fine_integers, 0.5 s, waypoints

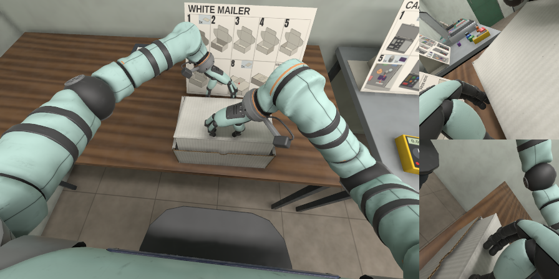R 363 -3 171, 10 4 -99, 1 100 4, 40, tips 13 13 104, 18 66 106, 4 66 106. L 542 18 95, -24 0 -97, -7 100 2, 68, tips 12 1 105, 17 -80 106, 3 -80 105. Base. Head 6 54. Camera 130 7 567, 47 6 -88, 10 -100 -1
36316,-260,17150,114,30378,580,3997,1265,1326,10385,1783,6563,10563,354,6603,10581,54158,1778,9512,1061,-28985,-126,6810,1246,68,10471,1716,-7980,10559,340,-8023,10549,0,0,0,982,9487

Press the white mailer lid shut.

35960,-293,15814,-1,30534,347,4025,1274,1242,10424,1788,6512,10564,358,6611,10578,54126,1787,9520,1058,-28985,-131,6786,1308,87,10477,1748,-7978,10561,341,-8045,10549,13,12,4,990,9485
